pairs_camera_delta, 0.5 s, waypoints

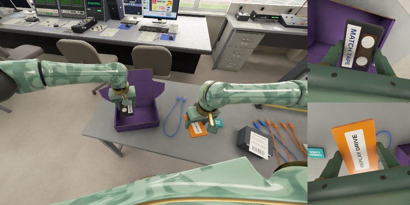R 192 100 506, 1 61 79, -98 16 -12, 72. L -141 20 569, -2 61 79, -98 13 -13, 64. Base. Head -11 53. Camera 627, 0 -61 -80

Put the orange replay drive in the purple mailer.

R: position x=+1 y=+0 z=+0 rotation rx=+0.0 ry=+0.0 rz=+0.0 grip=-4 | L: position x=+1 y=+0 z=+0 rotation rx=+0.0 ry=-0.1 rz=+0.0 grip=-4 | base forward=+8 left=+30 turn_left=-1.5
